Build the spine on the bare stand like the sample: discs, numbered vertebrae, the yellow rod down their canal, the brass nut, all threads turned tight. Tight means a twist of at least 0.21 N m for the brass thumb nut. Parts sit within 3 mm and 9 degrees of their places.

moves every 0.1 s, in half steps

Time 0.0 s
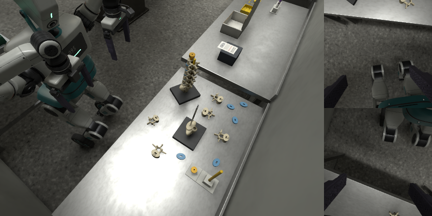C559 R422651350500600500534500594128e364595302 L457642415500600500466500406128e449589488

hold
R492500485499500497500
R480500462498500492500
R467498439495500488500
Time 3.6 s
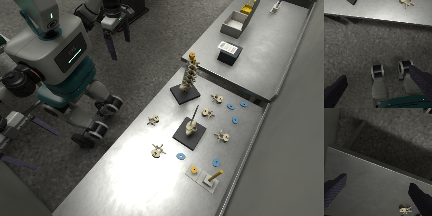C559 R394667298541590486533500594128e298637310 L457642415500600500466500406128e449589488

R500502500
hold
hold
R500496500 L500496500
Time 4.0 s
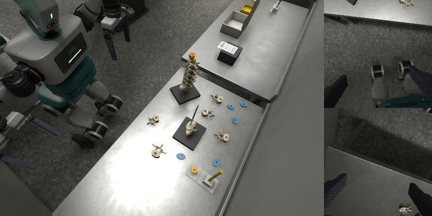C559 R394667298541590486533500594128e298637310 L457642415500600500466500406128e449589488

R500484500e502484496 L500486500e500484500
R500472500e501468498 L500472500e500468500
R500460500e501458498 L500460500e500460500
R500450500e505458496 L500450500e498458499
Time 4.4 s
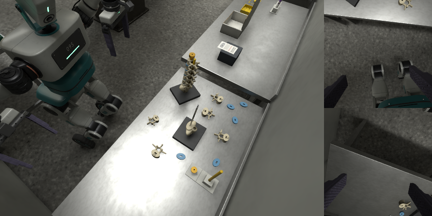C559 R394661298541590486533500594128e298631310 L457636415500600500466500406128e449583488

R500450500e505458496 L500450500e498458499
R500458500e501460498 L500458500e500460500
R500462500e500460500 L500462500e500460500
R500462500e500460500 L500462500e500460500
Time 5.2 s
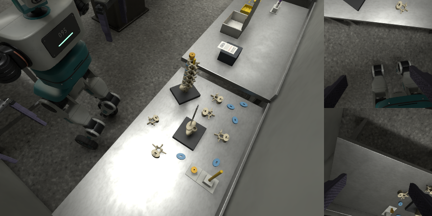C559 R394641298541590486533500594128e298613309 L457616415500600500466500406128e448565488

R500460500e500460500 L500462500e500460500
R500466500e498460504 L500468500e502462501
R500480500e495468504 L500480500e504470502
hold
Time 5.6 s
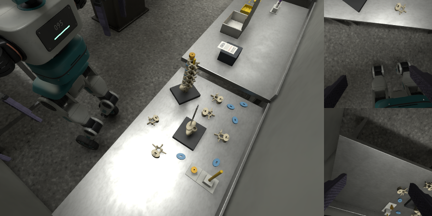C559 R394635298541590486533500594128e298605310 L456610415500600500466500406128e449557488

hold
hold
hold
R500498500
L500498500 B502500500
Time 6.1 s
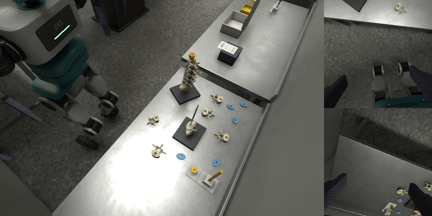C559 R394635298541590486533500594128e298605310 L457610415500600500466500406128e449557488

B509500501
B521500502
B534500503
B546500504
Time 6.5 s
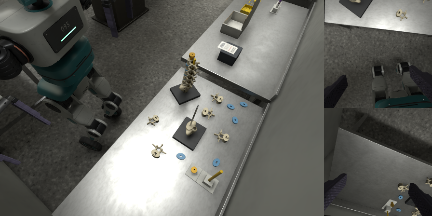C559 R403635295542590486533500594128e306605307 L464610413500600500467500406128e456557486

B554500506
B559501506
B561501506
L500500500 B560500506
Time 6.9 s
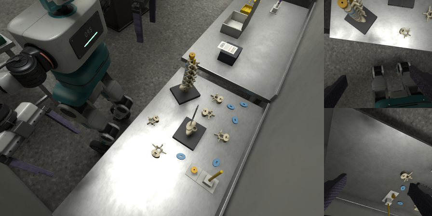C559 R430635287542590487531500595128e333605297 L489610406500600500468500405128e479557479

B556500506
B549500505
B539500504
B528500502
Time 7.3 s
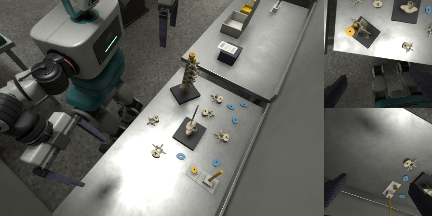C559 R455635280542590487530500596128e356605289 L512610400500600500470500405128e500557473

B515500501
hold
hold
hold
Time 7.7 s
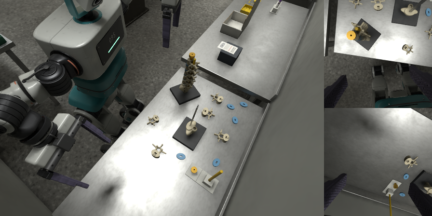C559 R456635280542590487530500596128e360605288 L513610400500600500470500405128e503557472

hold
hold
hold
hold
B503500496
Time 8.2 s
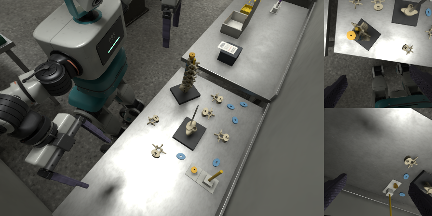C559 R456635280542590487530500596128e359605288 L514610400500600500470500405128e503557472

B511500484
B524499467
R502502496 B536498452
L505502496 B544498442
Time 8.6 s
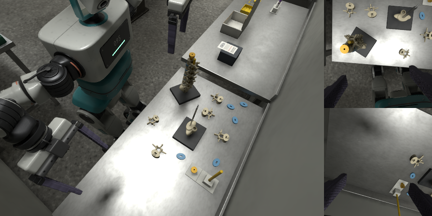C559 R453635274541590483538500592128e358605291 L522610388500600500461500408128e518557461

L502502496 B546498438
R497500501 B544498440
R497500501 B538498448
B528499462
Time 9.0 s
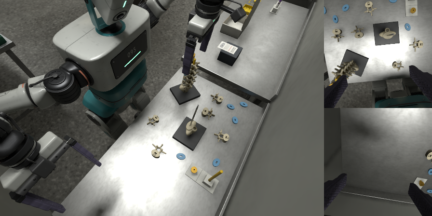C559 R448635262537590477554500584128e356605297 L536610362500600500445500416128e545557435

B515499480
R501498503
L497498505
hold
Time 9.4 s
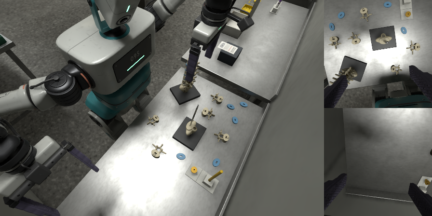C559 R446635260536590475557500582128e356605298 L537610357500600500442500418128e549557430

hold
L501500498
hold
hold
hold
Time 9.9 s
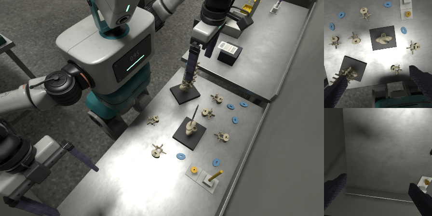C559 R446635260536590475557500582128e356605298 L537610357500600500443500418128e549557430

R517516507503508506460 L521510495
R534536516509514512460 L544522490
R553552524514520517460 L568534484
R563560530516526520500 L579540481
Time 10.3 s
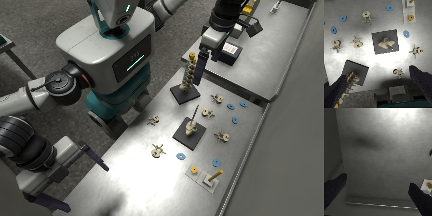C559 R451640263529593477563500577128e365602285 L544613356500600500442500418128e552560428

R569566536521528520500 L584544480e522526485
R571568536523530520460 L585544478e519526481
R575568538524530518469 L579540479e518526480
R579570543526530519500e641572447 L570536484
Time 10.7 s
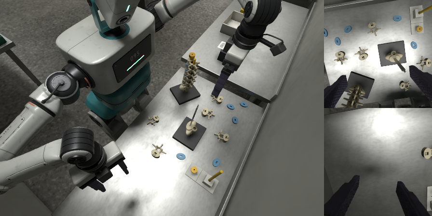C559 R467655270509599489579500562076e396616261 L562623351499600500442500418128e557567424

R580570546527530517500e619544469 L555528487
R581568544526530514500e600526484 L540520490
R581568544527532513500e588528493 L522510494
R584568543531532510500e577536501 L508502498
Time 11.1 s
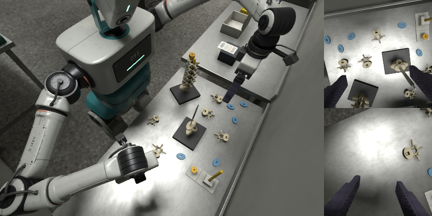C559 R487672281494599512592501538073e420625256 L574629348499600500442500418128e559570421

R584568543532532508500
R585568544531532506500
R587566545530532503500
R588564543531532501500
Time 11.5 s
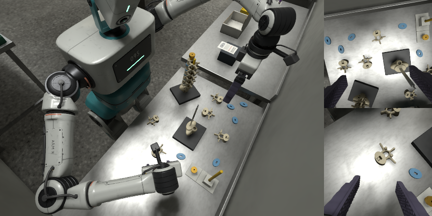C559 R505688291493593537599501515073e436635259 L574628348500600500443500418128e559570421

R589564542532532499500
R588564539531532497500
R579556534528528495500
R569546528523524495500
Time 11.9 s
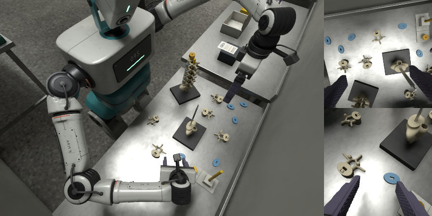C559 R522700299501583556600502495073e446645266 L574628348500600500443500418128e559570421

R557536522519520494500
R544528515515516494500
R525516509507510495500
hold
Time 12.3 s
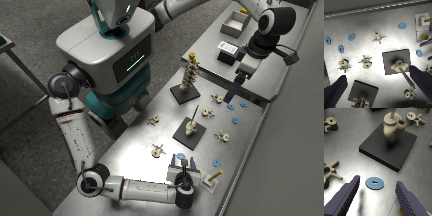C559 R533708303512574566598501482073e451650270 L574628348500600500443500418128e559570421

hold
hold
hold
R497504505
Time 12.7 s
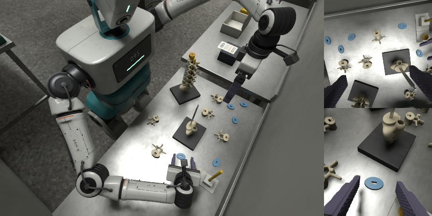C559 R533708303513574566598500481073e450650270 L574628348500600500443500418128e559570421

R495510513
R496526520
R498538524
R500534521
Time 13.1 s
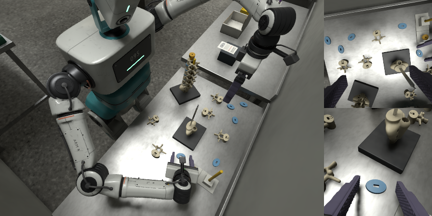C559 R532713307513574566598500481073e449653271 L574628348500600500443500418128e559570421

R500524512500500500466
R502514505
R501506503
hold
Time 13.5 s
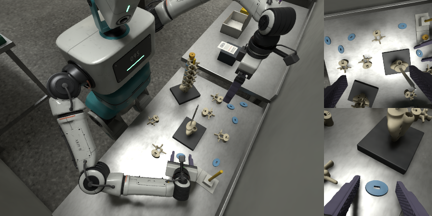C559 R533717309513574566598499481073e450655272 L574628348500600500443500418128e559570421

hold
R500500500
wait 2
R500500500500500500493
hold
R500500500500500500504
hold
R500496500
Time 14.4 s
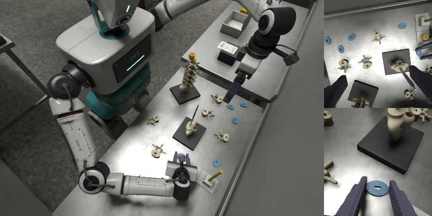C559 R533717309513574566598499481045e450655272 L574628348500600500443500418128e559570421

R500474500499502502500
R503446499499510502500
R510420499497530501500
R518402501495552502500
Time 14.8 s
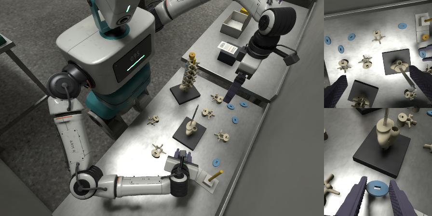C559 R534706309520575563595500470045e445651268 L574628348500600500443500418128e559570421

R521392503490564506500
R521388503488570509500
R522386505489572512500
R522386510492572511500
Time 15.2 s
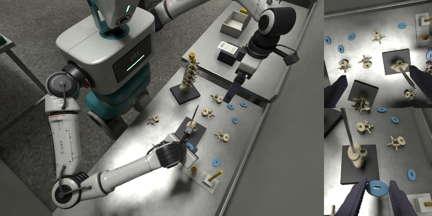C559 R538681309542582538568500426045e440641262 L574628348500600500443500418128e559570421

R525388516495574509500
R527390522501574503500
R528392531503574495500
R528396540502574488500
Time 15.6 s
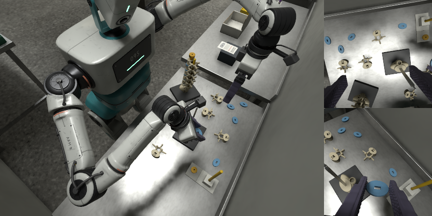C559 R545653315556583506511499401045e455630263 L574628348500600500443500418128e559570421

R529404552501574485500
R526416562500572484500e619416569
R514450567499566486500e603396579 Le500498500
R502484567497556489500e583402586
